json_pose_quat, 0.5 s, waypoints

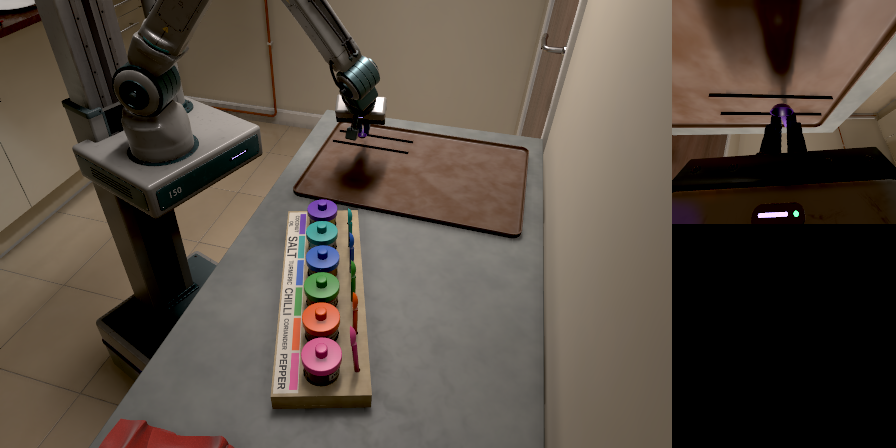R 409 329 71, -26 49 -83, -88 -47 0, 6. Base. Camera 1032 -592 679, -47 61 -63, 80 60 -1
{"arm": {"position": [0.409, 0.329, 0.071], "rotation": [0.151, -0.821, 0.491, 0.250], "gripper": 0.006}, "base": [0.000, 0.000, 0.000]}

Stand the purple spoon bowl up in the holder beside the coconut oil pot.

{"arm": {"position": [0.444, 0.269, 0.097], "rotation": [-0.014, -0.945, 0.326, -0.034], "gripper": 0.000}}
